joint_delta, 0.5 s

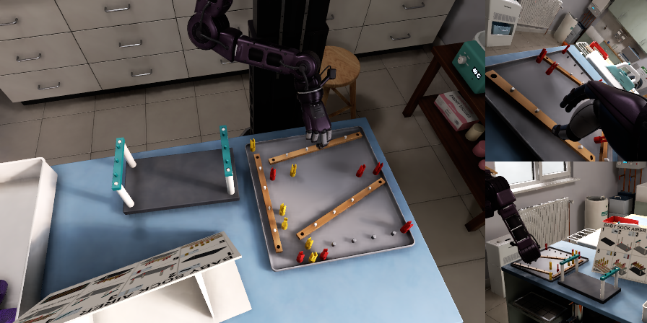R joints 9 27 -57 108 -8 -65 55, 371 -36 62, 1 0 -100, 98 18 1, 31, tips 13 17 105, 20 61 106, 6 61 106, -9 34 55, -18 33 50. Torso joints 898. Base. Camera 879 -307 809, -53 7 -84, 17 99 -3

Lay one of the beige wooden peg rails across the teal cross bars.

R490478500462472518519497t500503500i500497500m499497500r500500500l500500500 B500500500
